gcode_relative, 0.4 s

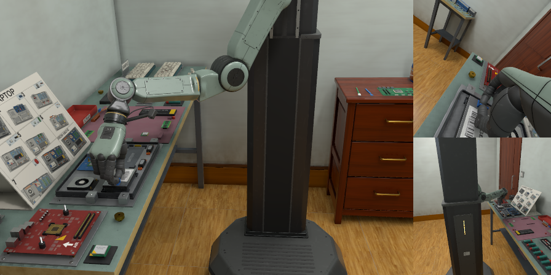R 480 -484 34, 9 -1 -100, 99 -13 9, 0, tips 22 45 128, 25 63 130, 8 54 76, -13 51 67. Base. Camera 1442 -106 618, -90 -11 -41, -11 99 -4

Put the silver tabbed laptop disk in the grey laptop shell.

G91 G1 X-0.7 Y-1.5 Z-6.8
